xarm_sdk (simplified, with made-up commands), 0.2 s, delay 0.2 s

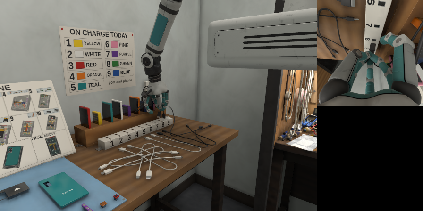R 648 -210 98, 3 -28 -96, 68 -70 23, 0, tips 0 -5 143, 48 -16 147, 4 6 143, -7 9 146, -10 -1 148. Base. Camera -31 560 354, 65 -72 -23, -74 -67 -1
arm.set_servo_cartesian([647.9, -209.6, 98.3, 166.7, 10.1, 41.6])
arm.set_gripper_position(0)
arm.move_thumb(0.0, -4.6, 143.4)
arm.move_index(48.2, -15.6, 146.6)
arm.move_middle(4.0, 6.1, 143.3)
arm.move_ring(-7.1, 9.4, 146.4)
arm.move_little(-9.7, -1.4, 147.5)
base.move(0.0, 0.0, 0.0)

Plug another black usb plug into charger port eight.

arm.set_servo_cartesian([648.0, -209.7, 98.2, 166.8, 10.1, 41.6])
arm.move_thumb(0.0, 8.3, 133.7)
arm.move_index(48.4, -15.3, 146.6)
arm.move_middle(-2.8, -4.3, 134.8)
arm.move_ring(1.0, -1.5, 138.6)
arm.move_little(3.8, 0.8, 139.6)
